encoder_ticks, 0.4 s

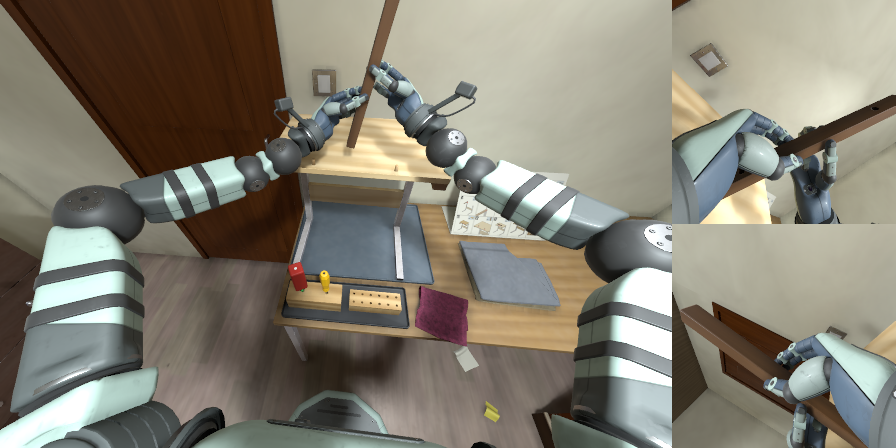R joints 107 34 73 82 -30 4 34, 636 -16 702, -1 86 52, 100 1 1, 15, tips 13 22 104, 20 50 105, 5 50 105, -9 34 52. L joints 108 35 70 90 -25 12 26, 634 4 657, 10 -91 40, -99 -10 1, 17, tips 12 -23 104, 17 -52 105, 4 -52 105, -9 -36 46. Torso joints 827. Base. Head 6 48. Camera 135 8 819, 67 6 -74, 10 -100 0
3260,2432,2883,2984,1708,2095,2430,15,13,22,104,20,50,105,5,50,105,-9,34,52,3273,2450,2846,3071,1760,2189,2344,17,12,-23,104,17,-52,105,4,-52,105,-9,-36,46,827,0,0,2048,2111,2592

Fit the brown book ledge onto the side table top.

3261,2432,2884,2984,1708,2094,2430,1,21,70,73,15,24,91,4,28,91,-9,34,49,3272,2450,2846,3071,1759,2189,2343,22,13,-19,103,19,-56,105,5,-55,105,-9,-36,46,827,0,0,2048,2111,2592
